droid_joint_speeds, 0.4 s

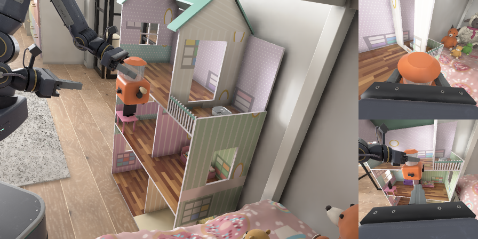R joints -80 54 -36 130 -11 -58 20, 354 196 805, 53 81 -25, 84 -55 0, 0. L joints 33 9 -8 130 127 41 -166, 463 403 821, 94 3 -34, 3 -100 0, 72. Torso joints 310. Camera 849 -546 1161, -19 88 -44, 95 28 15

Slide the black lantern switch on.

[-0.03, -0.16, -0.08, 0.29, -0.02, -0.10, -0.05, 1.00, -0.69, 0.87, -0.96, -0.02, 0.38, 0.90, -0.20, 0.44, 0.000]
